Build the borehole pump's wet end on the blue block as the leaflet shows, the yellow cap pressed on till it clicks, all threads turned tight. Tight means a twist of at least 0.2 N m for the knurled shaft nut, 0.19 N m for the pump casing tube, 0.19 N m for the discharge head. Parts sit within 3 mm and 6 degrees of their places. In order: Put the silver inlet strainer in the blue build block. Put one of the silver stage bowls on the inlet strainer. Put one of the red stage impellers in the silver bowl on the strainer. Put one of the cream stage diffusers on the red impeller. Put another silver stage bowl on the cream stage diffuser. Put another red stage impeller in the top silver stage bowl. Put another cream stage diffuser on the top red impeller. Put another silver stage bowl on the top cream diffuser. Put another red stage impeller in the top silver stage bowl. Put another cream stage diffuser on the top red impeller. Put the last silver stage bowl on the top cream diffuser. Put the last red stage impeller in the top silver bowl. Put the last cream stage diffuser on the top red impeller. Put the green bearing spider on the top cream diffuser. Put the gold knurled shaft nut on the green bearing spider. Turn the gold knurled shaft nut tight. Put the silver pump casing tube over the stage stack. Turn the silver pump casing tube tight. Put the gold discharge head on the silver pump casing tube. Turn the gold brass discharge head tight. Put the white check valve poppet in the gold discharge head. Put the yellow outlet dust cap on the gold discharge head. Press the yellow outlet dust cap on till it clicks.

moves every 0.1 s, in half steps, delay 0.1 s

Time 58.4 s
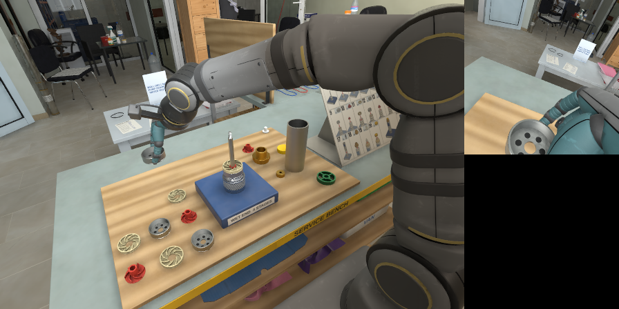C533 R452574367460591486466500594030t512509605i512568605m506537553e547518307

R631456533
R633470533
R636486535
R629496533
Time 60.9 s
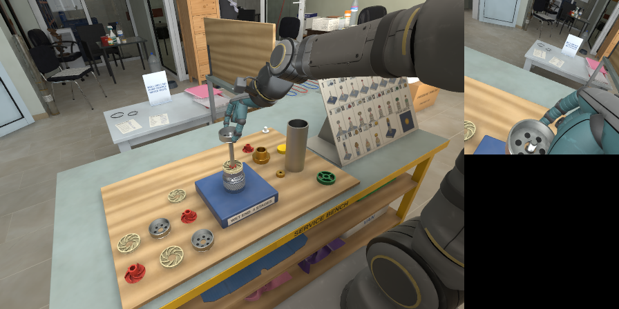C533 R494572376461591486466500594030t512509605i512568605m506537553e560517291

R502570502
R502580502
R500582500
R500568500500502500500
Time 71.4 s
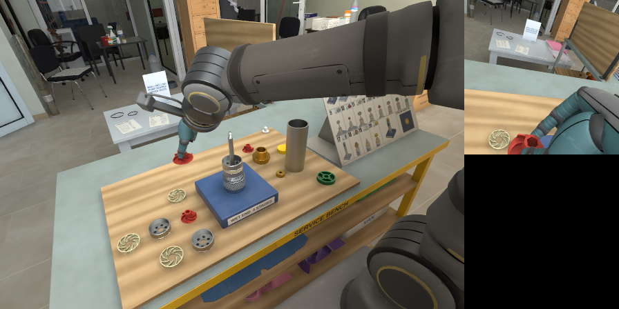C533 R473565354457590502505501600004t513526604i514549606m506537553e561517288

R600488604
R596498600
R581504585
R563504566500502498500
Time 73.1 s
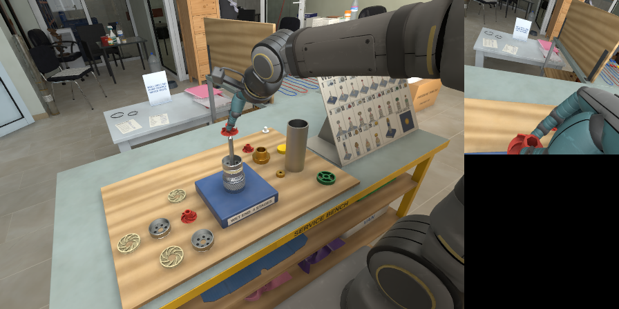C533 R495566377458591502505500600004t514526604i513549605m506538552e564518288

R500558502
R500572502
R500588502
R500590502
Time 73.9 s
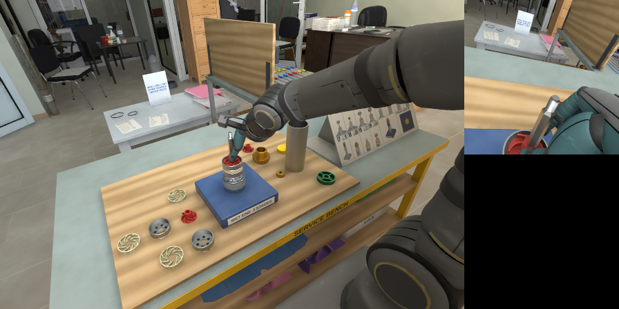C533 R495588377458591502505500600005t514525604i514548605m506538552e560517292

hold
hold
hold
hold
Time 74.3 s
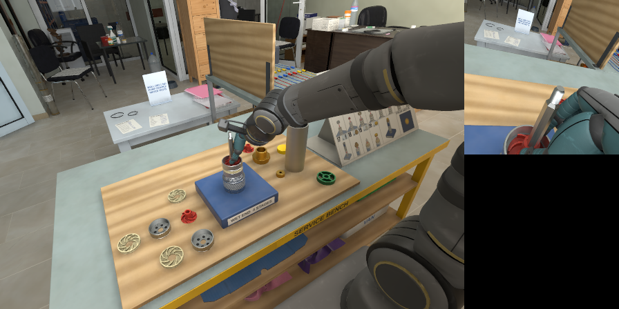C533 R495589377458591502505501600005t514525604i514548605m506538552e560517293

R500502502
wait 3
R498500502t501505499i501495499
R498498502t499500500i500499500
R498494502t500499500i500501500
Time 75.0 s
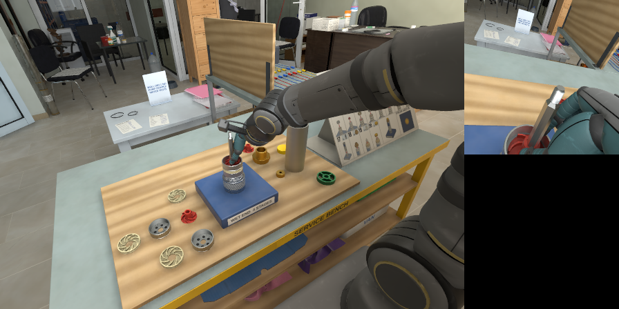C533 R495590377458591502505500600005t514525604i514548605m506538552e560517293

R500486502t500498500i500502500
R500470502t501498500i500502500
R500448502t501498500i500503500
R500420502t500493500i499510500m500499504
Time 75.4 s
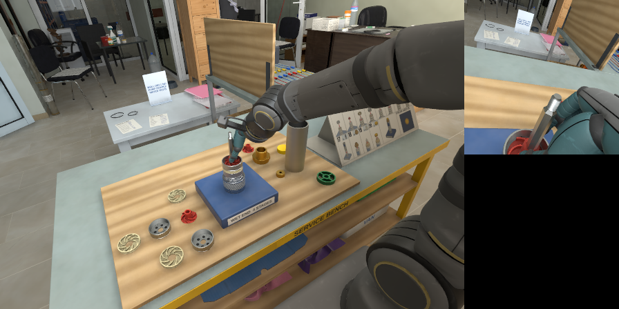C533 R494587377458591502505501600009t513522605i514550606m506538552e560517292

R498394500t499488500i499516500
R490380500t499484500i499519500m500499507
R476384499500502500500t500482500i500519500m499499506
R446434500500504500500t500488500m499500505
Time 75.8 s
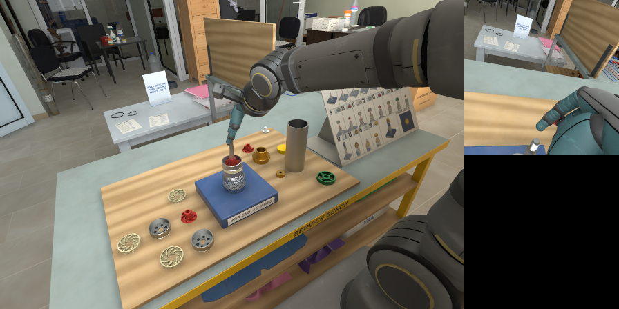C533 R494570377458591502505500600029t513510605i513567606m506537558e563517289

R418494499500508500500t500494499
R406552500500508500500m500500502
R408586500500508500500
R416604499500508502500
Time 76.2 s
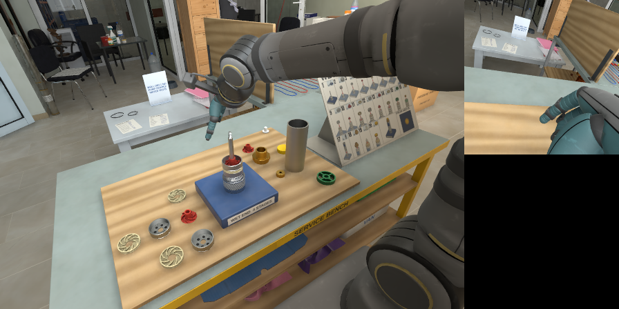C533 R482569377458591503509500600043t513501604i513577606m505536562e558517294

R424612497500508502500
R430618497500506502500
R434618497500506502500
R436618499500506502500
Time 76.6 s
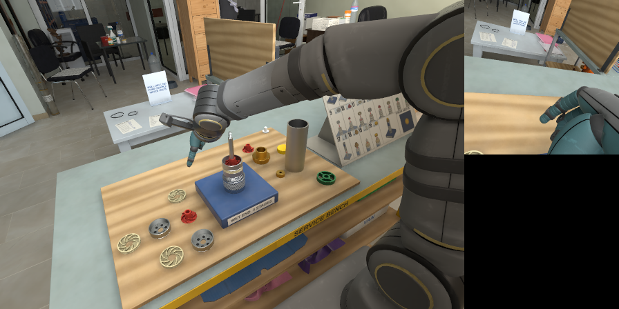C533 R469587376459591505513500599043t513501604i513577606m505536562e549518304

R438614499500506502500
R450596500500506500500
R464572499
R478542499
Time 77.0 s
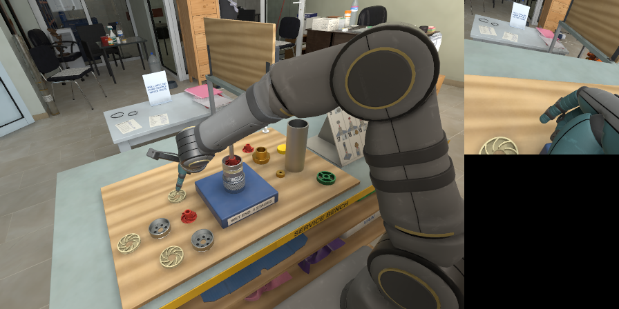C533 R460605376459591506516501599043t513501604i513577606m505536562e538522315

R490520500500502502500
hold
hold
hold
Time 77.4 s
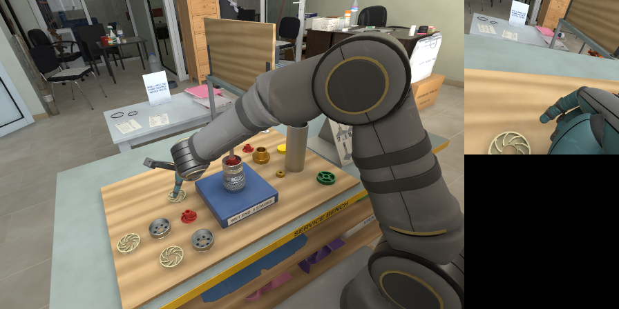C533 R458609376458591507517501598043t513501604i513577606m505536562e534525317

hold
hold
R502498500
hold
R502498500
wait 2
R496512502
R490526504
R482542507
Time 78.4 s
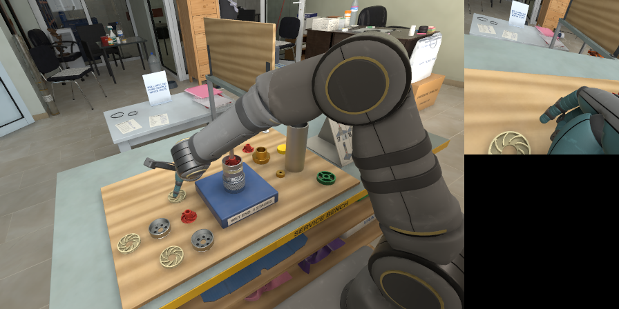C533 R458609376458591507517501598043t513501604i513577606m505536562e534525317

R478548509
R480548509
R482542509
R488528506
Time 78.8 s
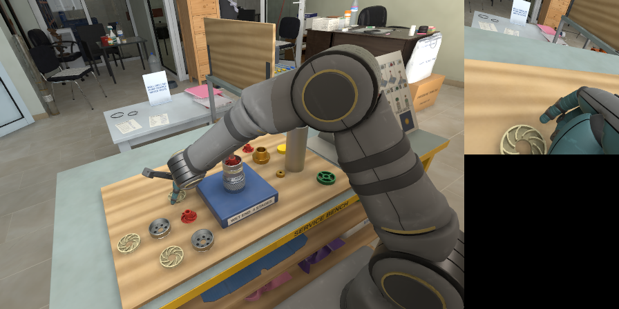C533 R454617377458591507517501598043t513501604i513577606m505536562e529528320

hold
hold
hold
Ri500501499
hold
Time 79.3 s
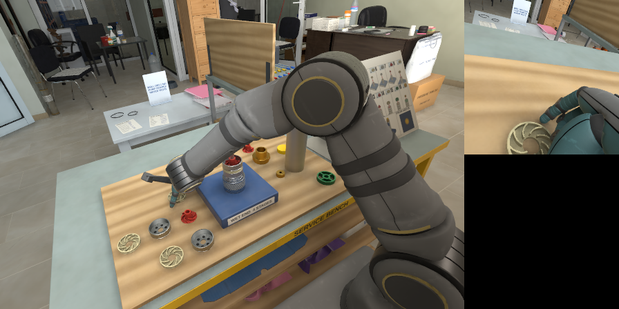C533 R453619378458591507517500598043t513501604i513577605m505536562e527530322

hold
hold
Rt500500501
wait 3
R500500500
hold
Rt500501500i500495501
Rt500506500i500489501
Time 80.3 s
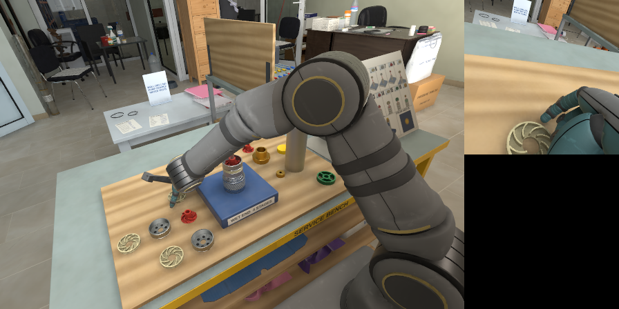C533 R453619378458591507517501598043t513501605i513578605m505536562e527530322

Rt500509499i500487500
Rt500509500
Rt500509500i500496500
Rt500499500
Rt499503500i500494500m500500499
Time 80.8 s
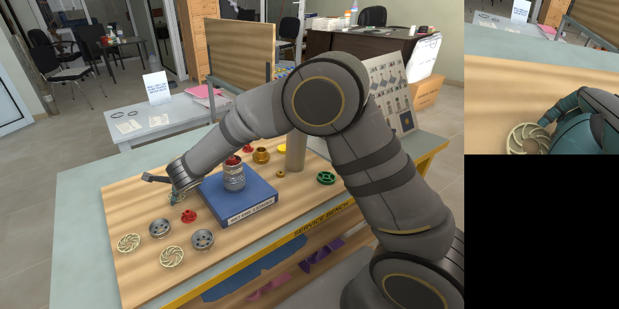C533 R453619378458591507517501598031t513508605i513569605m505536562e527530322

Rt500507500i501489499m500500497
Ri501490499
Rt500510499i500490499m500500497
Rm500500497
hold
Rm500500497
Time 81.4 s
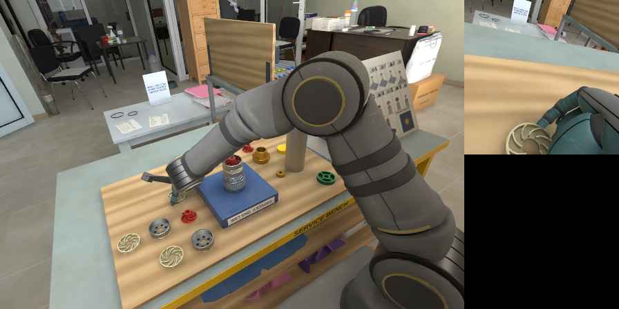C533 R453619378458591507517501598030t513508605i513567605m505536559e527530322

hold
hold
R502480502i501490499m500500498
R504456502
R512422502
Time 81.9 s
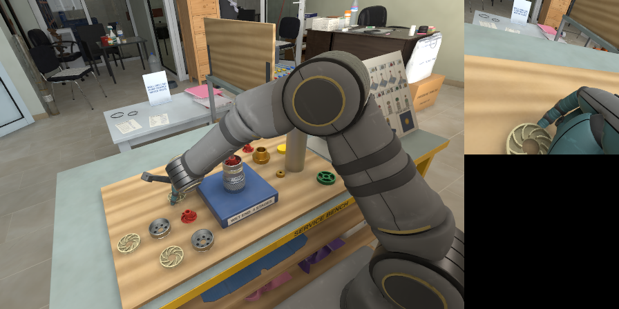C533 R453618378458591507517501598030t513508605i513567605m505536555e527530322

R522396501m500501498
R536380501
R546374500
R554374500
